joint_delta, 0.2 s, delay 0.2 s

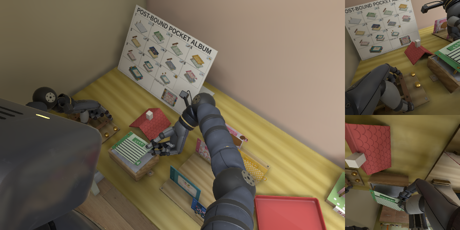R joints 56 -1 -65 40 94 -100 86, 449 84 96, -76 65 -9, -10 -25 -96, 0, tips 15 42 124, 23 54 126, 6 54 125, -10 42 56, -22 42 51. L joints 1 29 9 92 62 -70 -18, 476 318 26, -11 -39 -91, -97 26 0, 56, tips 15 1 124, 15 -96 126, 6 -44 68, -10 -40 61, -21 -40 55. Torso joints 766. Base. Camera 61 -177 896, 54 26 -80, 45 -89 2

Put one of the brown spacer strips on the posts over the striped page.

R518498451498528516515500t501513495i499494497m499493497r500500500l500500500 L500500500500500500500485t500483501i500515502m501500496r500499497l500500498 B500500500
